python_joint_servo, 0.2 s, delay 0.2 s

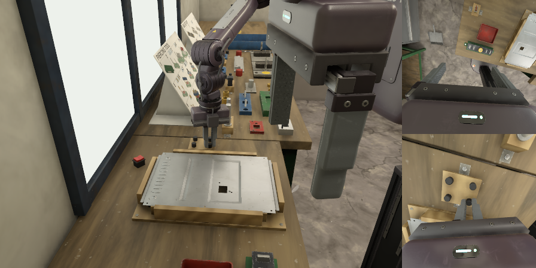R joints 93 60 -124 107 -59 -7 -144, 408 -299 885, 0 0 -100, -99 -15 0, 13. L joints -2 138 19 117 -74 48 134, 389 322 1249, 0 0 -100, 0 -100 0, 110. Torso joints 819. Base. Camera 493 560 1391, -6 -87 -48, -100 7 -1
right.servo_j([1.621, 1.049, -2.163, 1.866, -1.030, -0.130, -2.518])
right.gripper.move(0.013)
left.servo_j([-0.042, 2.416, 0.325, 2.042, -1.287, 0.839, 2.336])
left.gripper.move(0.110)
torso.move(0.819)
base.move(0.000, 0.000, 0.000)

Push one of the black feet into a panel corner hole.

right.servo_j([1.682, 1.081, -2.132, 1.933, -1.112, -0.112, -2.480])
right.gripper.move(0.000)
left.servo_j([-0.040, 2.415, 0.324, 2.044, -1.288, 0.839, 2.335])
